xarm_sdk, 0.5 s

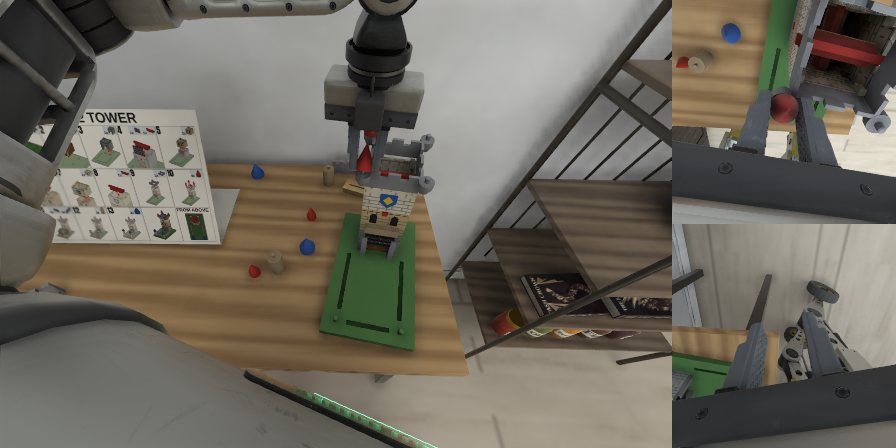R 299 -330 240, 0 0 -100, -81 -59 0, 33. L 415 90 280, 0 1 -100, 15 -99 -1, 23. Base. Head 20 53. Camera 109 26 527, 57 21 -79, 34 -94 0
right.set_servo_cartesian([299.4, -329.7, 240.4, 179.9, 0.0, -54.2])
right.set_gripper_position(255)
left.set_servo_cartesian([415.3, 90.3, 280.0, -179.6, 0.1, 8.9])
left.set_gripper_position(179)
base.move(0.0, 0.0, 0.0)
head.move(20.0, 52.6)

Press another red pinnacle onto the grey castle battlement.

right.set_servo_cartesian([299.8, -329.9, 240.2, 179.9, 0.0, -54.2])
left.set_servo_cartesian([415.9, 91.1, 276.7, -179.8, 0.1, 8.9])
left.set_gripper_position(0)
head.move(19.9, 52.6)
